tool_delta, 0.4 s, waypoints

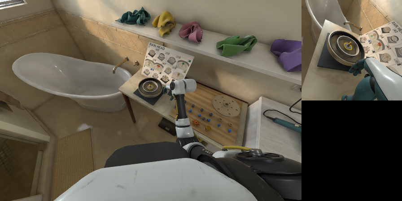R 131 603 457, -3 100 -2, -49 0 87, 58, tips 15 10 124, 24 83 125, 6 84 125, -10 40 66, -22 39 60. Base. Head -6 56. Camera 1549, 0 83 56, 100 0 0

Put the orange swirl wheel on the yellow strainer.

R453357529499498534501t500500500i500500500m500501500r500500499l500500500 B500500500
